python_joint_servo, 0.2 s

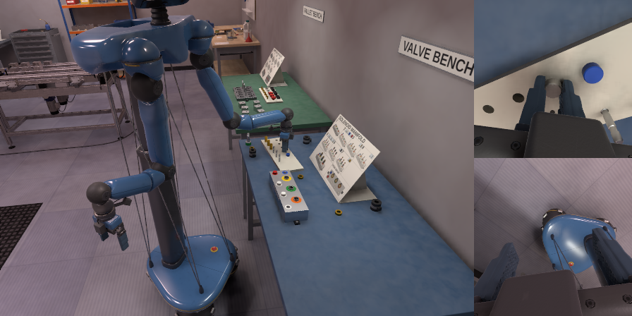R joints 97 -7 120 0 -113 0, 43 -513 114, 0 0 -100, -99 12 0, 94. L joints 38 15 79 0 -94 -38, 433 493 32, 0 0 -100, 0 -100 0, 21. Torso joints 806. Base. Camera 798 -1105 959, -33 79 -52, 93 37 -3
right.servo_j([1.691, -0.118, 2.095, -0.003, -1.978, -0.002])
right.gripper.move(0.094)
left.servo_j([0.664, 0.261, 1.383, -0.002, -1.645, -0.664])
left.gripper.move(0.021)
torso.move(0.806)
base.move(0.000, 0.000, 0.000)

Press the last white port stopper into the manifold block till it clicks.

left.servo_j([0.664, 0.261, 1.437, -0.002, -1.698, -0.664])
left.gripper.move(0.000)
